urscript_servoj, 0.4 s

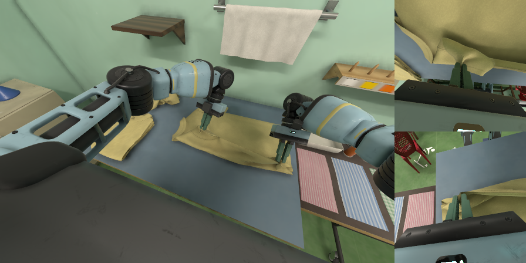R joints 109 15 -106 46 -60 112 -150, 504 -192 60, -72 -3 -69, -4 100 0, 8. L joints 112 9 -101 51 106 -105 25, 543 129 75, -46 14 -87, -29 -96 0, 3. Torso joints 414. Base. Head 20 52. Camera 181 26 514, 58 21 -78, 35 -94 0
servoj([1.8946, 0.2660, -1.8569, 0.8086, -1.0525, 1.9633, -2.6235]) # right
rq_move(237) # right
servoj([1.9509, 0.1630, -1.7615, 0.8849, 1.8573, -1.8290, 0.4332]) # left
rq_move(247) # left
set_torso([0.414])
set_base([0.000, 0.000, 0.0000])
set_head([0.3525, 0.9004])

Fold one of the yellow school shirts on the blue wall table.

servoj([1.8883, 0.2628, -1.8587, 0.7974, -1.0576, 1.9613, -2.6323]) # right
rq_move(239) # right
servoj([1.9409, 0.1536, -1.7632, 0.8658, 1.8503, -1.8240, 0.4232]) # left
rq_move(250) # left
set_head([0.3512, 0.8984])
